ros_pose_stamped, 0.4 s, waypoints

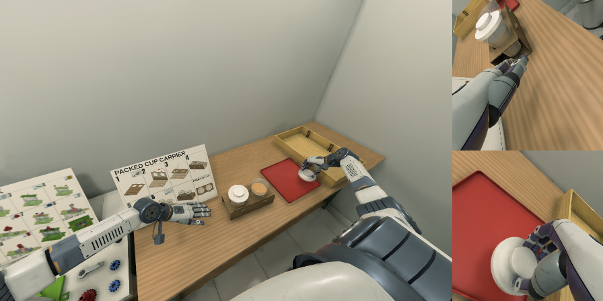R 410 -725 947, -1 0 -100, 100 0 -1, 46, tips 15 17 124, 21 78 125, 4 78 125, -12 72 122, -27 74 110. L 458 -28 925, 0 0 -100, 3 100 0, 30, tips 55 -104 75, 27 -143 97, 4 -153 102, -18 -145 98, -40 -123 85. Base. Camera 125 -40 1604, 67 -36 -65, -47 -88 0
right_pose: {position: {x: 0.4095, y: -0.7254, z: 0.9467}, orientation: {x: -0.707, y: -0.708, z: 0.003, w: 0.001}}
right_gripper: {position: 0.0458}
right_thumb: {thumb_x: 0.0152, thumb_y: 0.0169, thumb_z: 0.1242}
right_index: {index_x: 0.0215, index_y: 0.0778, index_z: 0.1255}
right_middle: {middle_x: 0.0041, middle_y: 0.0776, middle_z: 0.1253}
right_ring: {ring_x: -0.0123, ring_y: 0.0720, ring_z: 0.1215}
right_little: {little_x: -0.0274, little_y: 0.0739, little_z: 0.1095}
left_pose: {position: {x: 0.4575, y: -0.0278, z: 0.9254}, orientation: {x: -0.013, y: -1.000, z: 0.001, w: 0.000}}
left_gripper: {position: 0.0295}
left_thumb: {thumb_x: 0.0553, thumb_y: -0.1038, thumb_z: 0.0745}
left_index: {index_x: 0.0267, index_y: -0.1432, index_z: 0.0971}
left_middle: {middle_x: 0.0041, middle_y: -0.1534, middle_z: 0.1021}
left_ring: {ring_x: -0.0176, ring_y: -0.1448, ring_z: 0.0975}
left_little: {little_x: -0.0403, little_y: -0.1226, little_z: 0.0854}
base: {forward: 0.0000, left: 0.0000, turn_left: 0.000}

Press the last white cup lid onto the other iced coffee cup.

right_pose: {position: {x: 0.4146, y: -0.6933, z: 1.0280}, orientation: {x: -0.706, y: -0.708, z: 0.002, w: 0.002}}
right_gripper: {position: 0.0299}
right_thumb: {thumb_x: 0.0158, thumb_y: 0.0237, thumb_z: 0.1232}
right_index: {index_x: 0.0213, index_y: 0.0727, index_z: 0.1251}
right_middle: {middle_x: 0.0041, middle_y: 0.0746, middle_z: 0.1243}
right_ring: {ring_x: -0.0123, ring_y: 0.0718, ring_z: 0.1215}
right_little: {little_x: -0.0273, little_y: 0.0737, little_z: 0.1095}
left_pose: {position: {x: 0.4575, y: -0.0277, z: 0.9254}, orientation: {x: -0.013, y: -1.000, z: 0.001, w: 0.000}}
left_gripper: {position: 0.0294}
left_thumb: {thumb_x: 0.0559, thumb_y: -0.1033, thumb_z: 0.0754}
left_index: {index_x: 0.0268, index_y: -0.1432, index_z: 0.0971}
left_middle: {middle_x: 0.0042, middle_y: -0.1534, middle_z: 0.1021}
left_ring: {ring_x: -0.0175, ring_y: -0.1445, ring_z: 0.0978}
left_little: {little_x: -0.0404, little_y: -0.1227, little_z: 0.0852}
